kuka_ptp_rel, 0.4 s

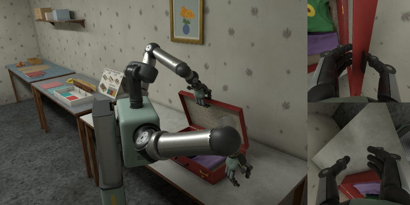R joints 128 51 -125 130 -67 -3 -14, 490 -249 161, 31 0 -95, -95 3 -31, 43, tips 0 -31 145, 23 29 147, 0 29 147, -23 29 147. L joints 156 29 -124 126 -78 13 21, 515 227 373, 53 30 -79, 70 37 61, 29, tips 0 25 145, 23 -22 147, 0 -22 146, -23 -23 146. Torso joints 688. Base. Camera -62 -1134 949, 16 92 -36, 98 -20 -6

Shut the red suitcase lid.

R: GRIP(42.7)
L: PTP_REL {A1 0.20, A2 -0.61, A3 1.44, A4 2.81, A5 -0.29, A6 0.19, A7 3.55}
L: GRIP(28.2)
L: SET_thumb({thumb_x 0.0, thumb_y -1.0, thumb_z -0.4})
